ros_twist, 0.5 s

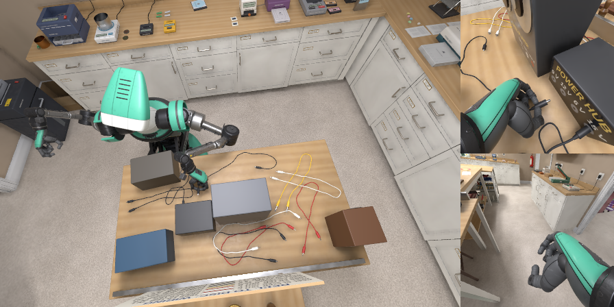R 253 -460 151, 29 39 -87, 82 -58 1, 14, tips 17 26 106, 17 68 108, 6 43 74, -10 40 66, -21 40 59. L 526 276 44, 44 -31 -84, -13 -95 28, 0, tips 18 -36 106, 18 -57 108, 6 -45 62, -10 -43 56, -22 -42 51. Base. Camera 837 470 1110, -43 0 -90, 11 99 -5

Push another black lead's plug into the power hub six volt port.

right_twist: {linear: {x: 0.000, y: 0.000, z: 0.000}, angular: {x: 0.00, y: 0.00, z: 0.00}}
right_gripper: {position: 0.014}
right_thumb: {thumb_x: 0.000, thumb_y: 0.000, thumb_z: 0.000}
right_index: {index_x: 0.000, index_y: 0.000, index_z: 0.000}
right_middle: {middle_x: 0.000, middle_y: 0.000, middle_z: 0.000}
right_ring: {ring_x: 0.000, ring_y: 0.000, ring_z: 0.000}
right_little: {little_x: 0.000, little_y: 0.000, little_z: 0.000}
left_twist: {linear: {x: 0.021, y: -0.060, z: -0.030}, angular: {x: -0.02, y: 0.00, z: 0.24}}
left_gripper: {position: 0.000}
left_thumb: {thumb_x: -0.004, thumb_y: 0.014, thumb_z: 0.013}
left_index: {index_x: -0.004, index_y: -0.010, index_z: 0.010}
left_middle: {middle_x: 0.000, middle_y: 0.000, middle_z: -0.002}
left_ring: {ring_x: 0.000, ring_y: 0.000, ring_z: 0.000}
left_little: {little_x: -0.001, little_y: 0.000, little_z: -0.002}
cmd_vel: {linear: {x: 0.000, y: 0.000}, angular: {z: 0.000}}
